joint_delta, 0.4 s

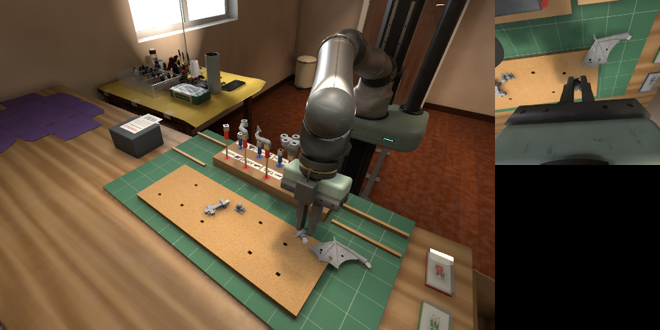R joints 12 65 47 42 -42 73 23, 788 52 90, 19 6 -98, 9 99 8, 13. Torso joints 449. Base. Camera 1122 138 491, -66 -44 -61, -56 83 0

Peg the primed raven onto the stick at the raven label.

R621383560701519394391498 B500500500
